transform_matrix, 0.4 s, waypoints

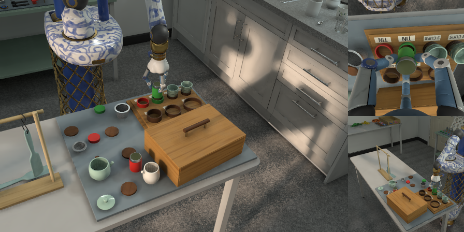R 428 242 111, 0 0 -100, 50 86 0, 40, tips 0 -28 146, 26 15 146, -23 13 146. Base. Camera 1551 -264 979, -68 36 -64, 43 90 6
matrix: -0.865 0.502 0.003 0.428 0.502 0.865 -0.005 0.242 -0.005 -0.003 -1.000 0.111; gripper: 0.040; thumb: 0.000 -0.028 0.146; index: 0.026 0.015 0.146; middle: -0.023 0.013 0.146
base: 0.000 0.000 0.000

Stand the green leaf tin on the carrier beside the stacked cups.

matrix: -0.865 0.502 0.001 0.427 0.502 0.865 0.000 0.245 -0.001 0.000 -1.000 0.108; gripper: 0.026; thumb: 0.000 -0.018 0.143; index: 0.012 0.007 0.141; middle: -0.010 0.006 0.140
